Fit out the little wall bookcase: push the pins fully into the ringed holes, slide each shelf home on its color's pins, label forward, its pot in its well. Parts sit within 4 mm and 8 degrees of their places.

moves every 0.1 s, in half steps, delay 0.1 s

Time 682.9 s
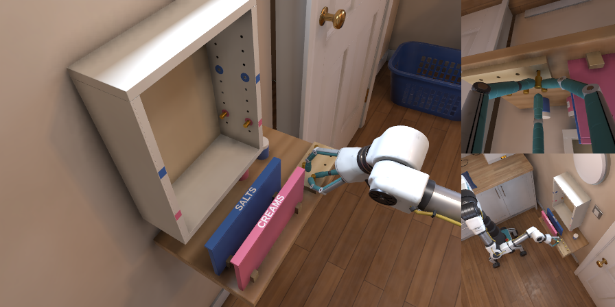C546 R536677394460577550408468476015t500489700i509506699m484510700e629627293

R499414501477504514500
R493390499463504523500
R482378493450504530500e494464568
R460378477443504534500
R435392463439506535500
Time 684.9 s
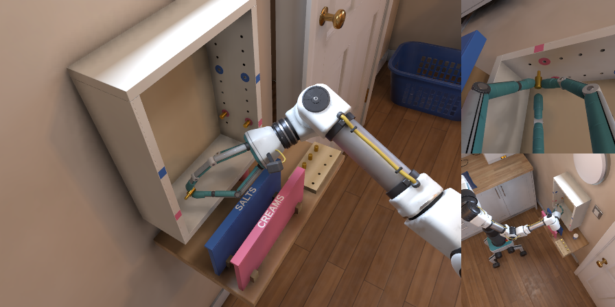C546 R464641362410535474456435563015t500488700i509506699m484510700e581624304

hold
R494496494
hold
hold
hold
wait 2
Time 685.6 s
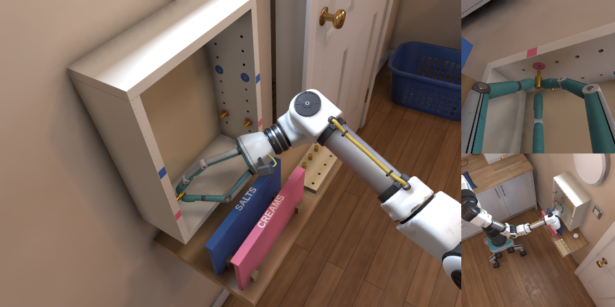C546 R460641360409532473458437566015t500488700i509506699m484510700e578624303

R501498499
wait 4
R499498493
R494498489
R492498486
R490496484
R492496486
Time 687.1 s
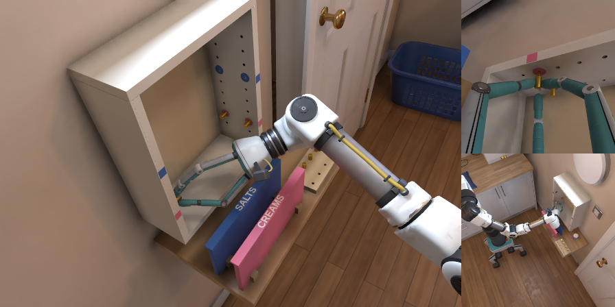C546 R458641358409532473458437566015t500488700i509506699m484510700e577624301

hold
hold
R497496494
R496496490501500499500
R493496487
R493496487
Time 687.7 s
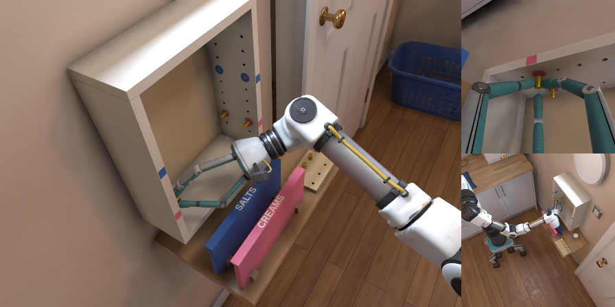C546 R458641357409532473458437566015t500488700i509506699m484510700e577625301

R493498487
R496498490
hold
R497498494
hold
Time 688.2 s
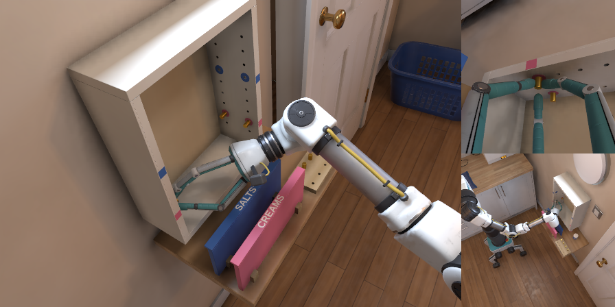C546 R457641355409532473458437566014t500489699i508507699m484510700e577625300

hold
R499498496t500500501i501499500
R500498497t500499500i500500501
Ri501500500m499501500
Rt500499499m498501500
R501496499t500498500i502500499m497502500
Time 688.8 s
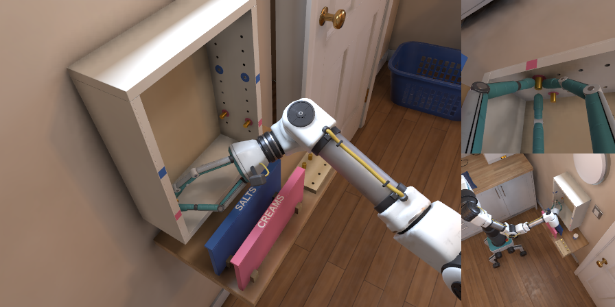C546 R456641355409532473458437565017t500488700i510508700m483510700e576625300

Rt500497500i502501500m497502500
Rt500497500i503501500m498501500
Rt500496500i504502500m501499500
Ri503501500m503498500
Ri502500500m503498500
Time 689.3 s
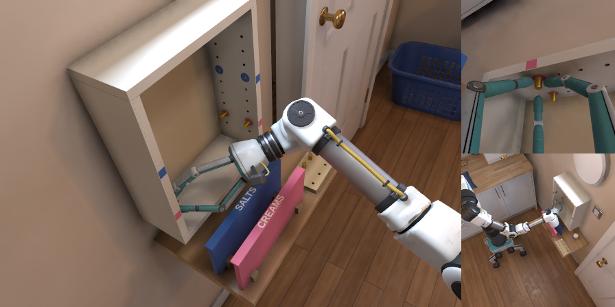C546 R457641355409532473458437565025t500482699i514510699m481511700e576625300

R510496507i501499500
R525496523503500500500m501499500
R554496528511496497500
R583496521525490494500
R610496514540486489500
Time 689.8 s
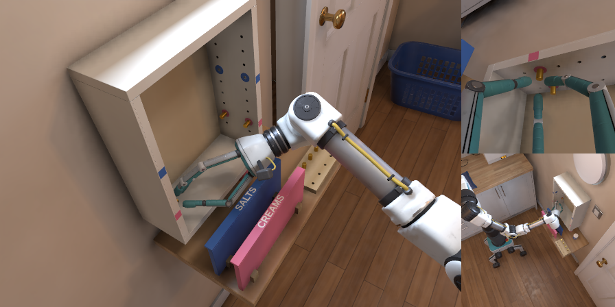C546 R461641359410534473457436563024t500482699i515509699m484509700e578625302

R627496520548482486500
R632496538552480484500
R627500559551480486500e579476545
R620502575548480486500e568468551
R615502583545482486500e559462551
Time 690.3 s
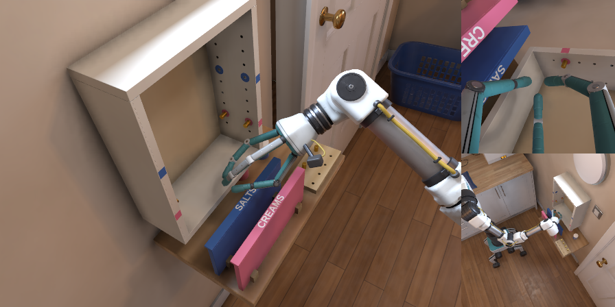C546 R487642367417550477445424533024t500482699i515509699m484509700e596624307

R613502588545482486500e558458552
R613502591545482486500e555456550
R613504591545482486500
R610504591547482487500
R610504591547484487500
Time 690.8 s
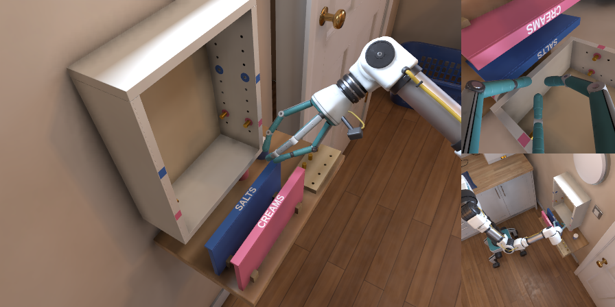C546 R510644386424564485435424501024t500482699i515509699m484509700e608616317

R610504591547484487500
R609510589548482486500
R605522591551480483500
R592542589557478483500
R576566585562478480500
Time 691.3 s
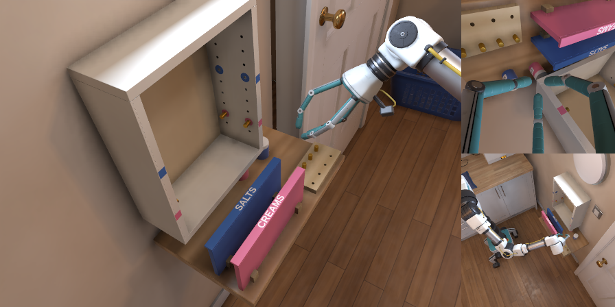C546 R533648407432573499431435468024t500482699i515509699m484509700e618608323

R557588574564478482500
R535606561561478482500
R521610544551482486500
R510606527535488490500
R504592513520494494500
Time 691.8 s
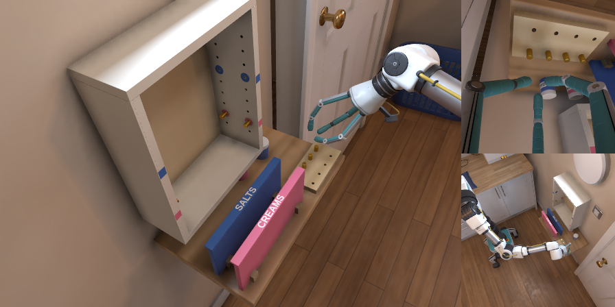C546 R542668422439577519433462436024t500482699i515509699m484509700e621609322

R501574504
R500550500504500499500
R500526497
hold
hold
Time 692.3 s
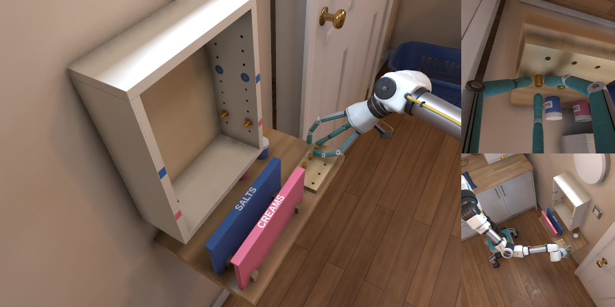C546 R543681424440576523434467433024t500482699i515509699m484509700e617611321

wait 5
R499494496
hold
hold
hold
Rt500507500i494496500
hold
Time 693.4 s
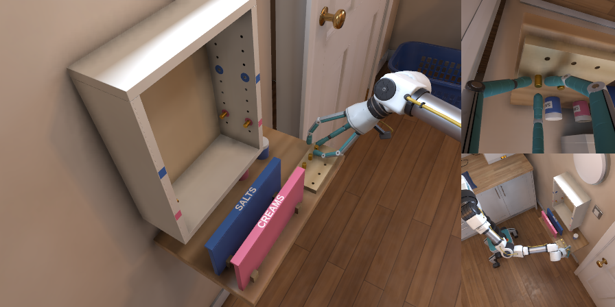C546 R543681424440577523433468433024t500482699i515509699m484509700e617611320

hold
Rt500503500i497498500
Rt500505500i496497500
Rt500506499i495496499
Rt500506498i494494498
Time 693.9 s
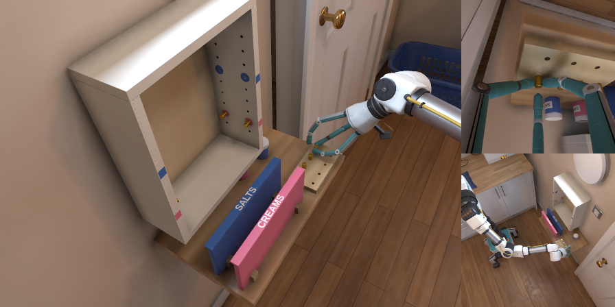C546 R543681424440577523433467433016t500488700i511507700m484509700e617611320

Rt500506497i493492496
Rt500505497i493491495
hold
hold
hold
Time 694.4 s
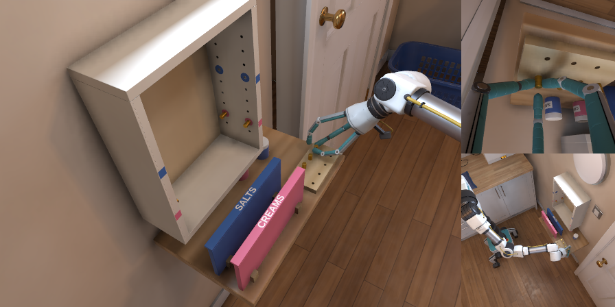C546 R543681424440577523433468433015t500489699i509507699m484509700e617611320

R501486496
R501474496
R501460496
R500450494503500497500e508498500
R497434486508500494500
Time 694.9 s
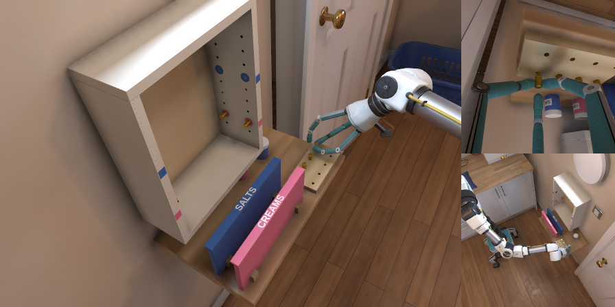C546 R543678424440577523433467433015t500489699i509507699m484509700e619611320

R494418477516500490500
R492396466523498483500
R489380458530498479500
R480370452533498476500e538496484
R472368446535498473500e527496490
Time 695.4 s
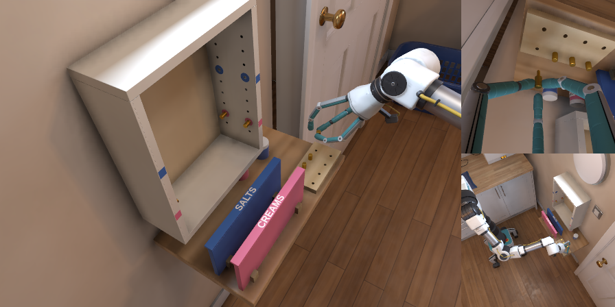C546 R542662420446578531431481430015t500489699i509507699m484509700e626612317

R456370439535498473500e507496499
R442378436537498472500e490498507
R425390431538498473500e469500514
R412400429537498475500e449502520
R401414426534498475500e431504521
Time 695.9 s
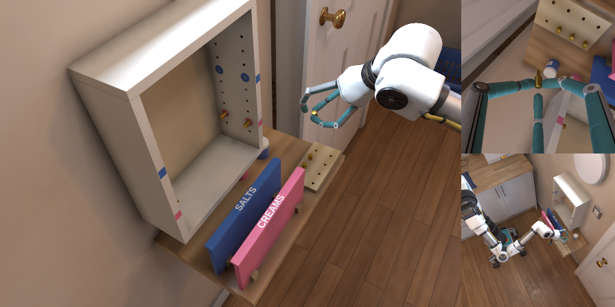C546 R534637410461577551432513428015t500489699i509507699m484509700e628611317

R395422426534498475500e415504523
R391428425534498475500e402504521
R388430425534496475500e393502520
R387432432537498475500
R383436445541498470500
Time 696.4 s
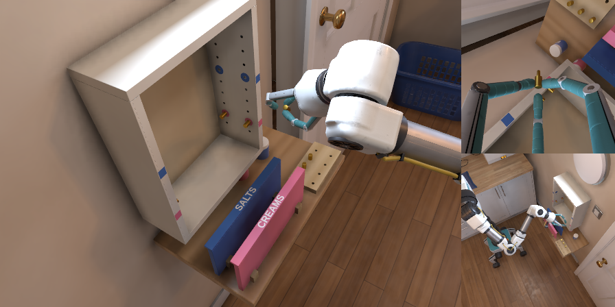C546 R514620397473568568438542434015t500489699i509507699m484509700e610612321

R376448474547498465500
R373460506552496462500
R377478541555496459500
R387492565555496459500
R404500576552496462500
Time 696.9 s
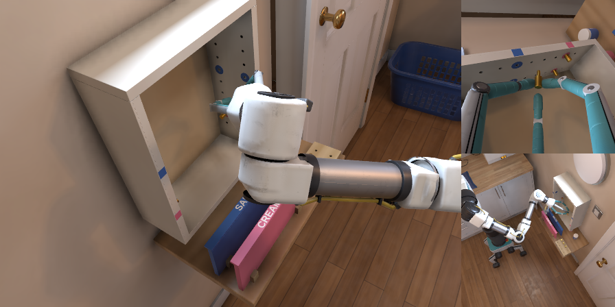C546 R490610394486548587453574452015t500489699i509507699m484509700e584608324

R424504576548496466500
R453504569538496473500
R480504557530496479500
R497500537
hold
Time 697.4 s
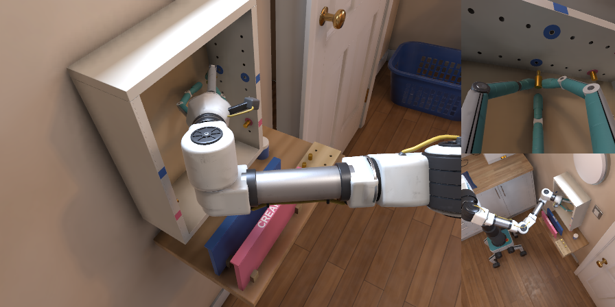C546 R476609410493520598473594478015t500489699i509507699m484509700e570602325

hold
hold
hold
hold
R504498501
R508500506
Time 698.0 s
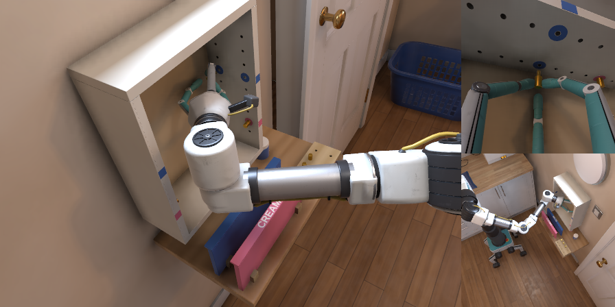C546 R476609412493517598476595481015t500489699i509507699m484509700e570601325

R511500508
R510498510
R508496508
R506496506
R504496504
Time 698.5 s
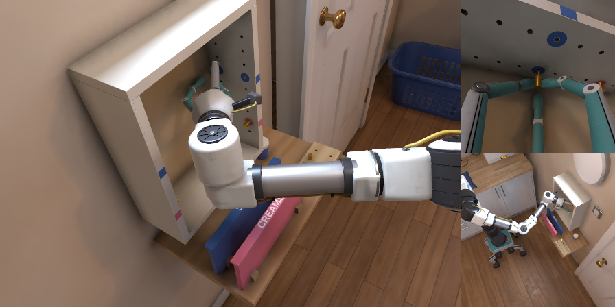C546 R478609415493517598476595481015t500489699i509507699m484509700e572601326

R504498501
R504498501
hold
hold
hold
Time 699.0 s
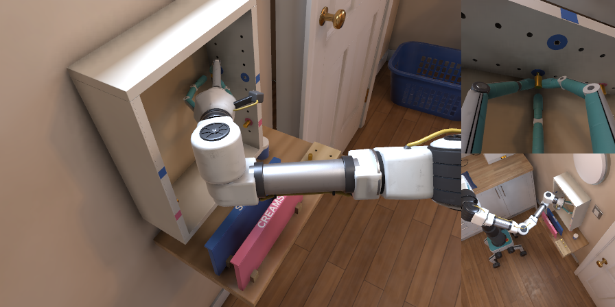C546 R478609416492517598476595481015t500489699i509507699m484509700e572601326

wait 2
R503496500
R504496504499500501500
R507494507
R507496507
R507496507
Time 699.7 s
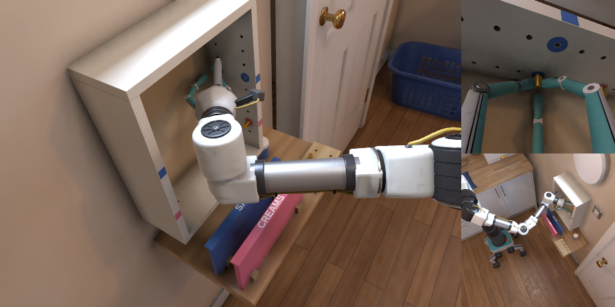C546 R479609417492518598475595481015t500489699i509506699m484509700e573601327

R507496504
hold
hold
R501498499t500500501i500499500
R500498497t500500501
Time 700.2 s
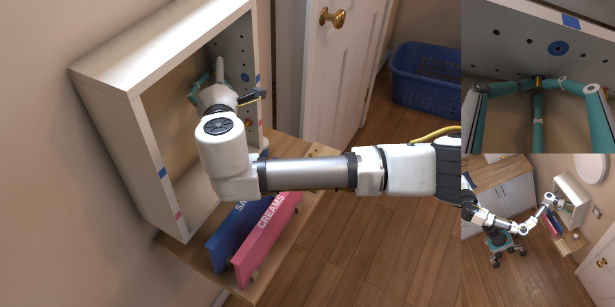C546 R480609417492518598475595480015t500488699i509507699m484509700e573600327

Rt500500499i501500500
Rt500500499m499501500
Rt500499499i502501500m498501500
Rt500498500i502501500m497502500
Rt500497500i503501500m498501500
Rt500498500m500499500
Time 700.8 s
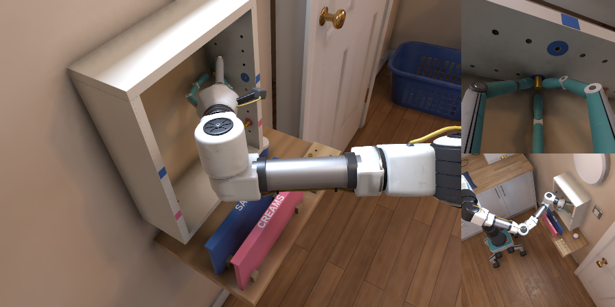C546 R480609418492518598475595481020t500486699i511508699m482511700e573601327

Ri501500500m501500500
hold
R494496486t500499500i502501500m501500500
R486496466499500501500t500498500m502499500
R492494443490502507500i502500500
R518492425476502518500m501499500
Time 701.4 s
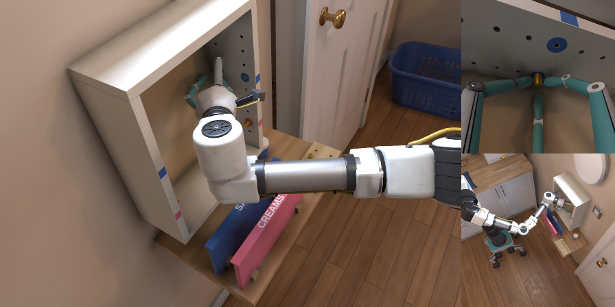C546 R479609415492519598475595480023t500482699i514510699m484510700e573601327

R551488412462502527500i501500500
R578488405452502537500
R593492410446504540500
R602502421443504542500
R610518446443504542500
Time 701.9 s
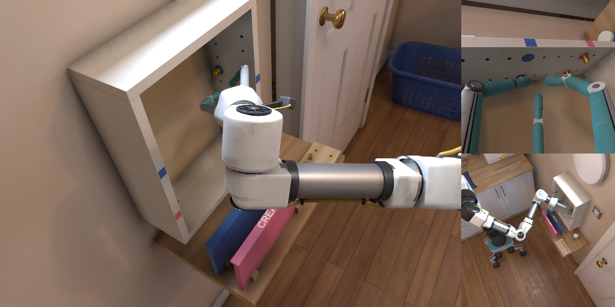C546 R490610398487544589456578455024t500482699i516509699m484509700e583607325

R617536473445504541500
R622550503448504538500
R617560527453504533500
R612566544458504531500
R607570551460502528500
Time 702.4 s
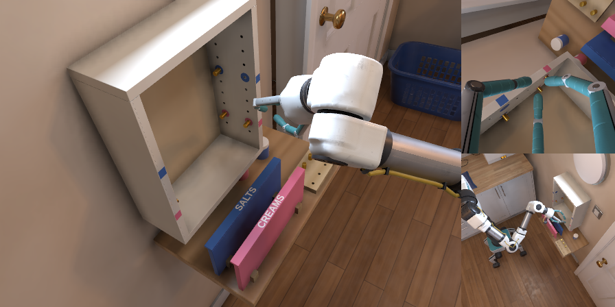C546 R513621394473568568438542434024t500482699i516510699m484509700e607613321

R603576555462502530500
R598584555462502530500
R585594557460504531500
R571604557459504533500e541502479
R552614555458502531500e514504489
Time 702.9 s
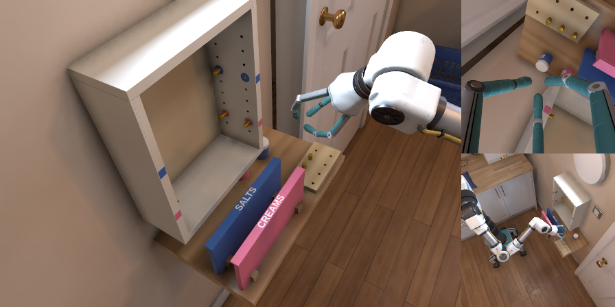C546 R531639405458577548432508427024t500482699i516510699m484509700e628612316

R537622554460502531500e490506499
R525624548463502528500e475504508
R517622540467502524500
R513612530476502518500
R507600518484502513500
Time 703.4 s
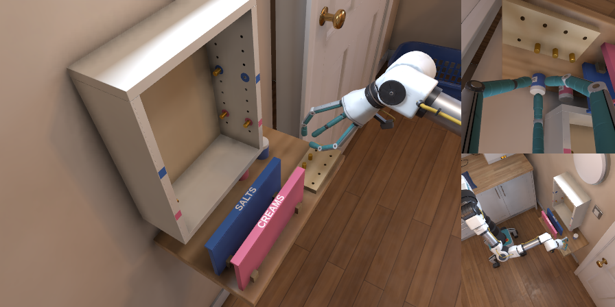C546 R537664414443578527433475431024t500482699i516510699m484509700e627613315

R503584508
R500568500
R500546497
hold
hold
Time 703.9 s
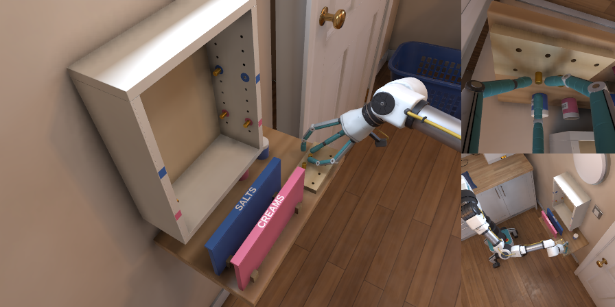C546 R537680416440576523433468433024t500482699i516510699m484509700e621614316

R500500497500500500500
hold
hold
Rt500507500i494496500
hold
